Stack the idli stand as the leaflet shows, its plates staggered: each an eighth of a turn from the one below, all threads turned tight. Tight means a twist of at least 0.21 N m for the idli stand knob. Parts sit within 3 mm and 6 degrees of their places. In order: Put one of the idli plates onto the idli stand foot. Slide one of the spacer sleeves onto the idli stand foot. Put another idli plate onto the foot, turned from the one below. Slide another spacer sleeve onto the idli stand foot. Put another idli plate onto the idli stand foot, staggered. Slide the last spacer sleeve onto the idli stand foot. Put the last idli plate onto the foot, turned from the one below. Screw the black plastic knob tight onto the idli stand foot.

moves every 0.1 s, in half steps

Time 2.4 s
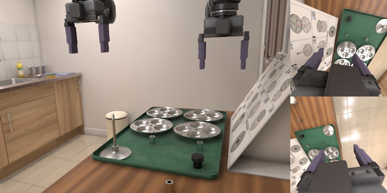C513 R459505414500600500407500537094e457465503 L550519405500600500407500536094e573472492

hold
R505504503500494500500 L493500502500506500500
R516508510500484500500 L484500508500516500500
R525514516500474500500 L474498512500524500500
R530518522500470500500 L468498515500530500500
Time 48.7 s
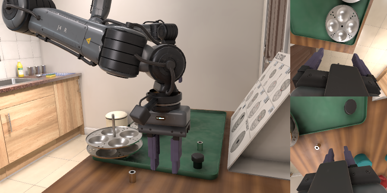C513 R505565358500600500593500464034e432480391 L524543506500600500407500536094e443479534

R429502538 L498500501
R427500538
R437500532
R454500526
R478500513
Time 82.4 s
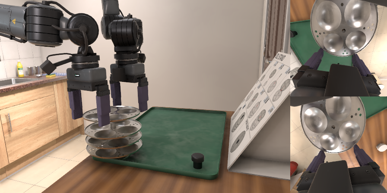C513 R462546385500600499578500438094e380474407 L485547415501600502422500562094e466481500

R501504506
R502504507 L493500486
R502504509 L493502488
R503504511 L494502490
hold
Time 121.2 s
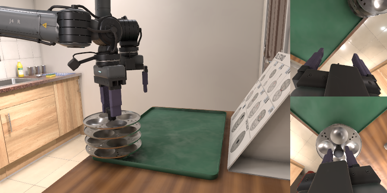C513 R474546400500600500565500424041e389479400 L484543454500600501401500487094e449480536

R500500500500396500500
R500500500500396500500
R500500502501404502500e517506506
R500500500501442502500
R500502502500480500500
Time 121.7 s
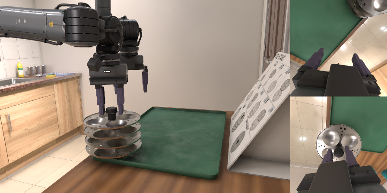C513 R474546401499600500600501500041e395480399 L484543454500600501401500487094e449480536

hold
R499500498500502500460
hold
hold
hold
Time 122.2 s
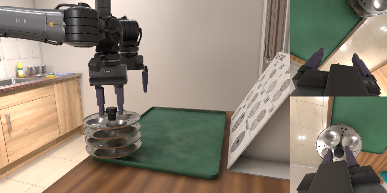C513 R474547401500600500600500501040e395480398 L484543454500600501401500487094e449480536

hold
hold
hold
hold
R500504500 L493502488492496498460
R500508500500508500500 L486504474484490496460
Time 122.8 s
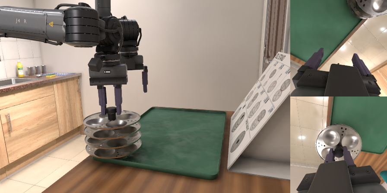C513 R474547400500600500600500501030e395480398 L484543453501600498401500485094e449480537

R500508500500546500500 L482504471482488498460
R500508500500586500500 L483504469480488497500
R500508500500604500500 L480504466479488495460
R500508500500608500500 L482502465477486494463e528498521
R500508500500610500500 L481502460475486494500e529498517
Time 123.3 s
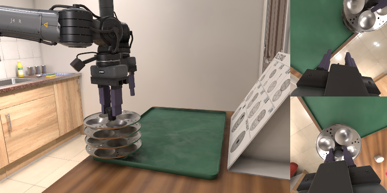C513 R474547400500600500574500432030e389478400 L479544443506598479404501473039e454479542

R500508500500610500500 L478502457475486492500
R500508500500608500500 L479502458473484491500
R500508500500608500500 L478502457471482491500
R500508500500608500500 L476504457474482489500
R500508500500608500500 L478502455474484487500
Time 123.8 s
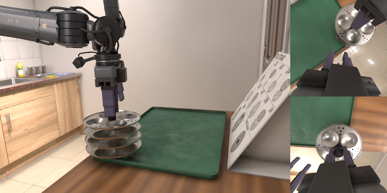C513 R474547400500600500479500402030e385477400 L472545431520589458409500458030e462479542

R500508500500610500500 L479500458474484487500
R500508500500608502500 L481500460476484488500
R500506500500608502500 L480502462479484486500
R500506500500610500500 L482500465481486487500e474508465
R500506500500610500500 L483500469482488487500
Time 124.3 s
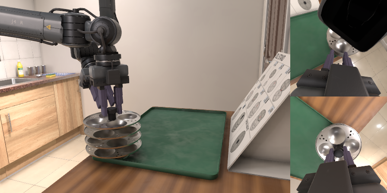C513 R474547400500600500405500468030e385477400 L467546420537574444417500445030e456481533

R500506500500600500500 L486500472482488487500
R500506502500564500500 L484500473484488488500
R498506501 L487498476486490490500
L493498486
L499500498499498498500
